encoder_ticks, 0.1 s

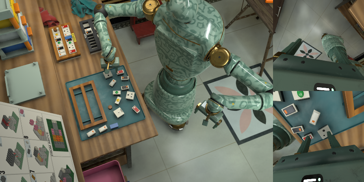R joints 79 58 -82 120 -139 106 -22, 426 -256 853, 0 -1 -100, 77 -64 1, 57. L joints 63 93 -43 135 138 -118 83, 330 379 987, 0 0 -100, 0 -100 0, 110. Torso joints 271. Base. Camera 929 444 2214, -34 -32 -89, -70 72 1
2951,2710,1113,3412,471,3251,1795,57,2762,3102,1562,3584,3616,706,2995,110,271,0,0,2048

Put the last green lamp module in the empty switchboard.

2966,2579,1111,3329,452,3279,1852,57,2762,3102,1561,3583,3615,707,2993,110,271,0,0,2048
